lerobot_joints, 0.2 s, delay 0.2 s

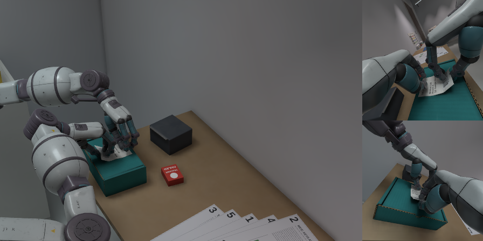R joints 114 31 -77 122 28 -104 92, 746 -6 102, 32 -1 -95, 92 -25 31, 6, tips 22 46 152, 30 71 154, 5 75 154. L joints 106 34 -61 85 110 -57 -36, 830 -14 99, -2 -40 -91, -25 89 -39, 10, tips 23 -45 152, 30 -75 155, 6 -76 154. Torso joints 273. Base. Camera 243 -1318 1235, 43 68 -59, 85 -53 0
{"right_j1.pos": 114.2, "right_j2.pos": 31.3, "right_j3.pos": -77.4, "right_j4.pos": 121.6, "right_j5.pos": 27.5, "right_j6.pos": -103.8, "right_j7.pos": 91.6, "right_grip.pos": 5, "right_thumb_x.pos": 22.1, "right_thumb_y.pos": 46.4, "right_thumb_z.pos": 151.8, "right_index_x.pos": 30.0, "right_index_y.pos": 70.6, "right_index_z.pos": 153.8, "right_middle_x.pos": 5.4, "right_middle_y.pos": 75.1, "right_middle_z.pos": 153.7, "left_j1.pos": 106.0, "left_j2.pos": 34.4, "left_j3.pos": -60.8, "left_j4.pos": 84.9, "left_j5.pos": 109.6, "left_j6.pos": -57.3, "left_j7.pos": -36.1, "left_grip.pos": 8, "left_thumb_x.pos": 22.5, "left_thumb_y.pos": -45.0, "left_thumb_z.pos": 152.3, "left_index_x.pos": 29.7, "left_index_y.pos": -75.2, "left_index_z.pos": 154.5, "left_middle_x.pos": 5.5, "left_middle_y.pos": -75.6, "left_middle_z.pos": 154.3, "t1.pos": 273.0, "forward.pos": 0.0, "left.pos": 0.0, "turn_left.pos": 0.0}

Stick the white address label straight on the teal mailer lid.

{"right_j1.pos": 114.5, "right_j2.pos": 31.0, "right_j3.pos": -76.8, "right_j4.pos": 122.9, "right_j5.pos": 29.1, "right_j6.pos": -105.6, "right_j7.pos": 90.8, "right_grip.pos": 3, "right_thumb_x.pos": 21.2, "right_thumb_y.pos": 46.4, "right_thumb_z.pos": 151.8, "right_index_x.pos": 29.9, "right_index_y.pos": 70.1, "right_index_z.pos": 153.7, "right_middle_x.pos": 5.3, "right_middle_y.pos": 70.7, "right_middle_z.pos": 152.1, "left_j1.pos": 105.4, "left_j2.pos": 34.2, "left_j3.pos": -61.0, "left_j4.pos": 84.6, "left_j5.pos": 109.6, "left_j6.pos": -57.0, "left_j7.pos": -36.8, "left_grip.pos": 24, "left_thumb_x.pos": 17.5, "left_thumb_y.pos": -25.6, "left_thumb_z.pos": 155.6, "left_index_x.pos": 29.6, "left_index_y.pos": -75.5, "left_index_z.pos": 154.8, "left_middle_x.pos": 5.5, "left_middle_y.pos": -75.6, "left_middle_z.pos": 154.4, "t1.pos": 272.5, "forward.pos": 0.0, "left.pos": 0.1, "turn_left.pos": 0.0}
